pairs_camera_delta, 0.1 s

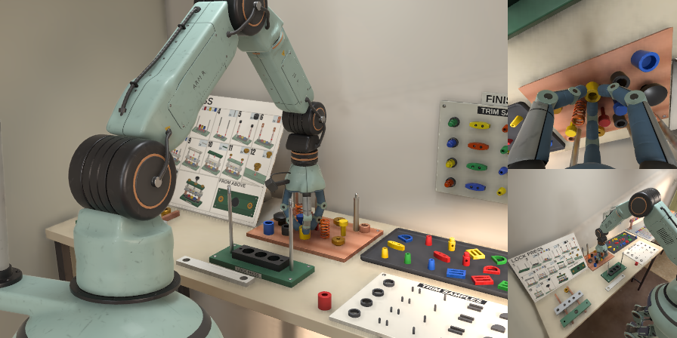R 116 128 1488, 3 95 30, -3 -30 95, 19, tips 0 -18 146, 16 8 146, -14 8 146. Base. Camera 610, -3 -95 -30

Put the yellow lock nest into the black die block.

position x=+0 y=+0 z=+0 grip=-15 thumb thumb_x=+0 thumb_y=+12 thumb_z=-5 index index_x=-16 index_y=-9 index_z=-9 middle middle_x=+16 middle_y=-9 middle_z=-9
